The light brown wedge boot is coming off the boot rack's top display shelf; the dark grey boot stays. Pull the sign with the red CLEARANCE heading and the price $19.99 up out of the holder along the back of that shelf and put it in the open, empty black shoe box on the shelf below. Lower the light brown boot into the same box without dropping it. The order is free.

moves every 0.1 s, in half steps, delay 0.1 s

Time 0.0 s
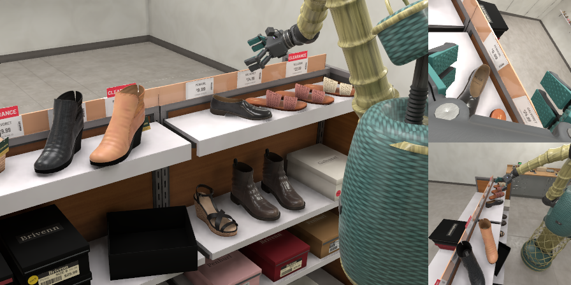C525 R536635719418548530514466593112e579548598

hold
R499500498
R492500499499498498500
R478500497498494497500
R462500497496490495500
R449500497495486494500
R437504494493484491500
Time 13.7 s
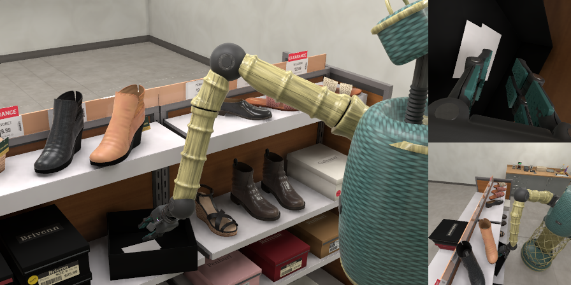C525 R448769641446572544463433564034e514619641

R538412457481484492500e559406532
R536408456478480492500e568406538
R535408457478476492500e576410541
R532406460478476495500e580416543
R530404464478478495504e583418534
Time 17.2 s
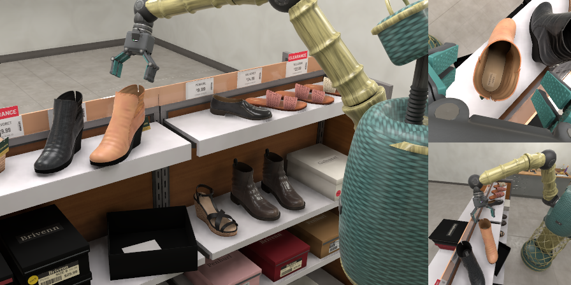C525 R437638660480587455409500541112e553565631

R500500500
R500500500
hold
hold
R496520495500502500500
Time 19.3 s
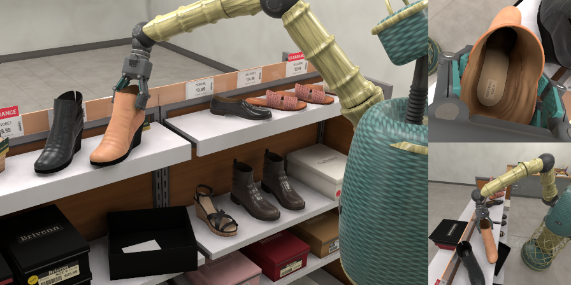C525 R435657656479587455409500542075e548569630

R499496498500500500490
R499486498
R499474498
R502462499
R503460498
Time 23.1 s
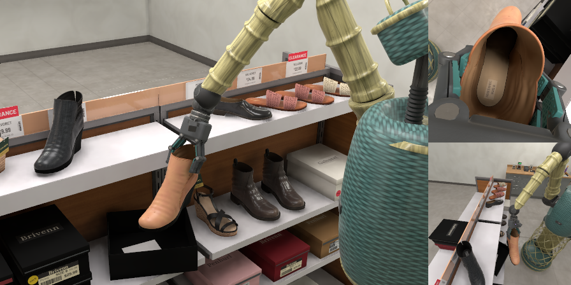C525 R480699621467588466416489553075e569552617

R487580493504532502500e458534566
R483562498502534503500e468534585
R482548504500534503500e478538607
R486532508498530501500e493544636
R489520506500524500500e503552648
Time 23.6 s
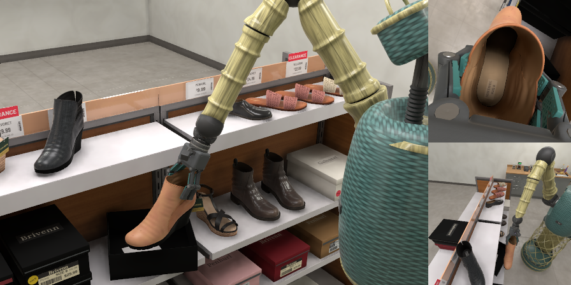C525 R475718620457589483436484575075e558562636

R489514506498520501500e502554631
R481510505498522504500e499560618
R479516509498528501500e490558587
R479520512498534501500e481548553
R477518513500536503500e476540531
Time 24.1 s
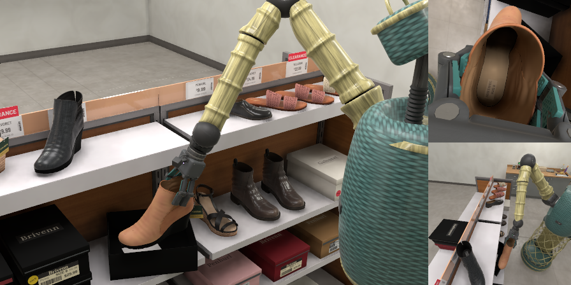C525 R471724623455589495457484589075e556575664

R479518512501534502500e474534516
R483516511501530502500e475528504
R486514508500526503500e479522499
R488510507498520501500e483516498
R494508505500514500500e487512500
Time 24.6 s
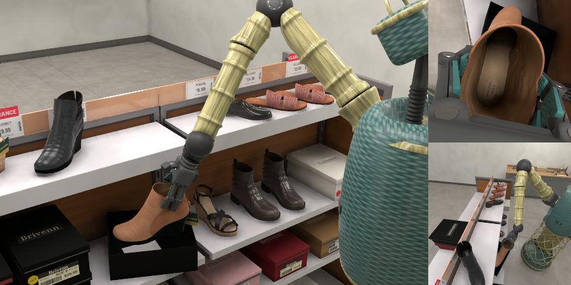C525 R466729626455589509485483597075e549583667

R498502501
hold
hold
R497502505501508502500
R491510507501516502500
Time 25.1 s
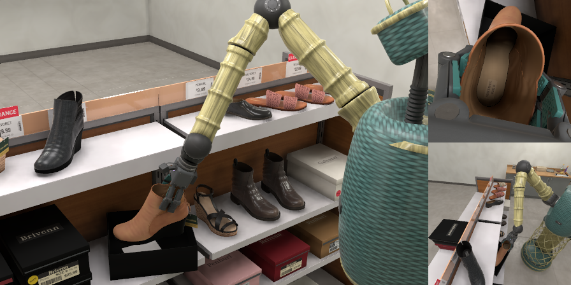C525 R465730627456589511489483598075e547585667

R487518510500522503500
R487522513500526503500
R490522516498526504500e480528503
R492524516495524504500e484530512
R496532521492522506500e487536526
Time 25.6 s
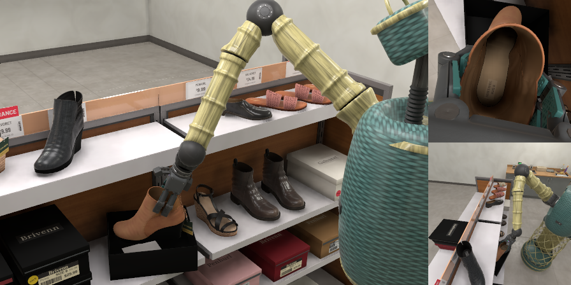C525 R462736631458589520512484598075e542590665

R500540526491518507500e491544540
R504546525491512507500e496550549
R508548519491508507500e497552551
R507544515492504509500e498552545
R505540509493502508500e498548540
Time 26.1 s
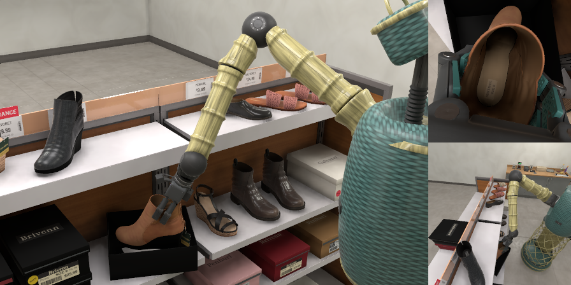C525 R462749637455588517526495596075e540602676

R504538505494502505500e496544531
R503532500e496540527
R502526499498500504500
R502522499
R503518500
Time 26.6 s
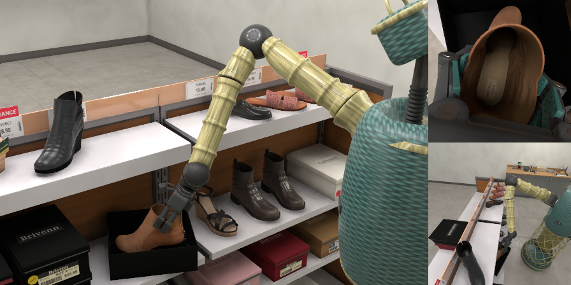C525 R462760638452586514527500596075e538615685

R502512499
hold
hold
hold
R502502499
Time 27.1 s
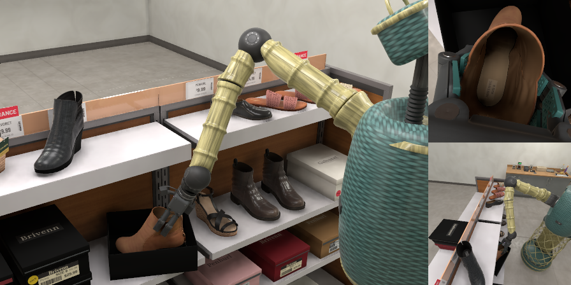C525 R462761638451586514527500596075e537617685

R500506497499498498537
hold
hold
hold
hold
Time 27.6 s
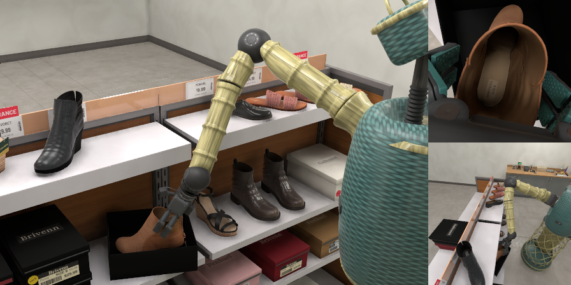C525 R462762638451586513526500596112e537617685

hold
R502498499
R509490498
R519478495
R529466492
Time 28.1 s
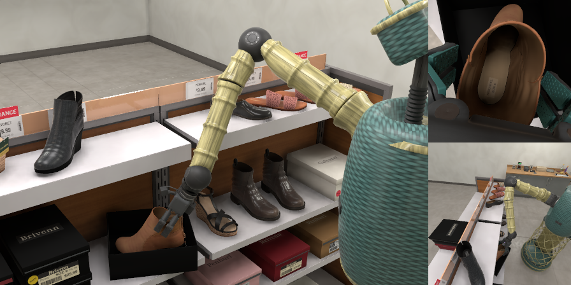C525 R463761637452587513526500597112e538617686

R535458490
R544450488e535458508
R552442485e539454507
R558436474e540448502
R560434463e535446493
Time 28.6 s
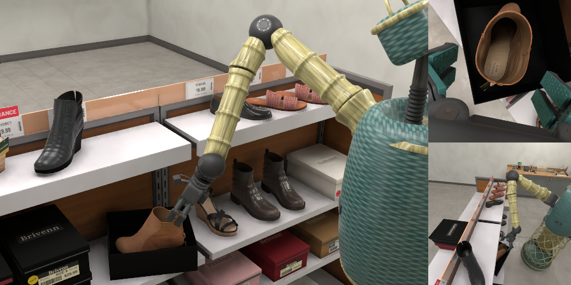C525 R475747634451586513526500597112e546606688

R559440448e525450483
R554448439e513454472
R542460444e505464471
R534470455e502474473
R519484475e500486484
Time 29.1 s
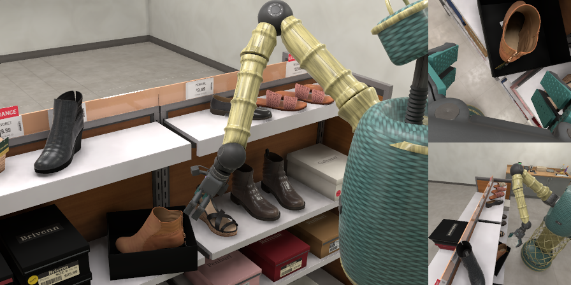C525 R490732619451586513526500596112e553593682

Re499496493
hold
hold
hold
hold
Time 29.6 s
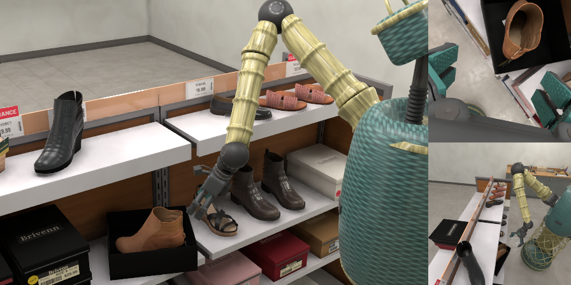C525 R491732618452586513526500596112e553592682

hold
hold
hold
hold
hold
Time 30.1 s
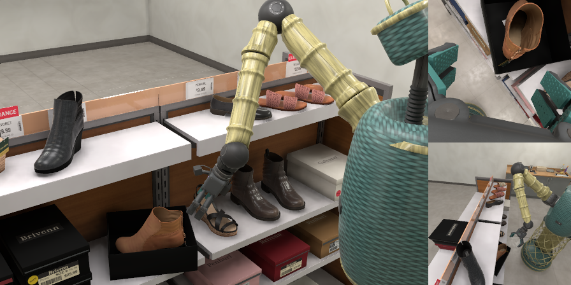C525 R491732618452586513526500596112e553592682

hold
hold
hold
hold
hold
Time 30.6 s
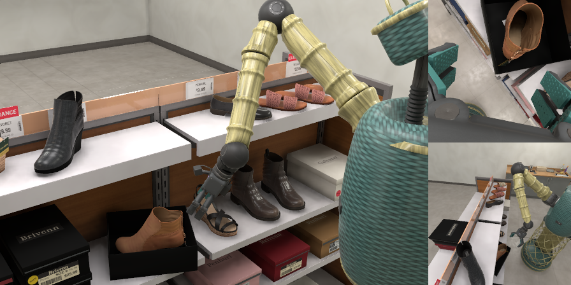C525 R491732618452586513526500596112e553592682

done
